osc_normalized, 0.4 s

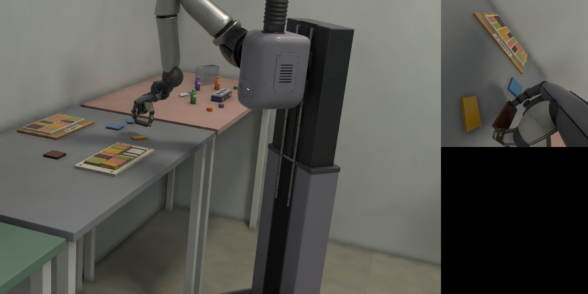R 301 -366 53, -2 -8 -100, 60 -80 5, 28, tips 13 11 104, 12 67 105, 5 38 53, -8 35 48. Base. Camera 969 1488 605, -44 -84 -30, -89 44 9

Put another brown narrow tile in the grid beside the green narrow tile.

[0.239, 0.490, -0.004, -0.064, 0.030, 0.071, 0.67, 0.000, 0.000, 0.000, 0.000, 0.000, 0.000, 0.000, 0.000, 0.000, 0.000, 0.000, 0.000, 0.000, 0.000, 0.000]
